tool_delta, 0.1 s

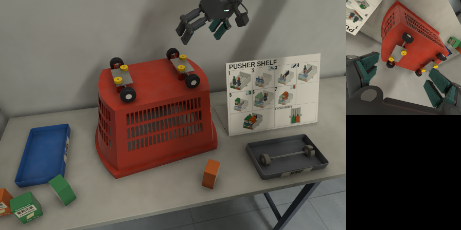R 75 295 650, -38 88 30, -81 -15 -57, 112. Base. Camera 746, 1 68 73, 100 -1 0

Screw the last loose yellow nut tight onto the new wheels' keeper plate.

R505500479495485500501 B500500500
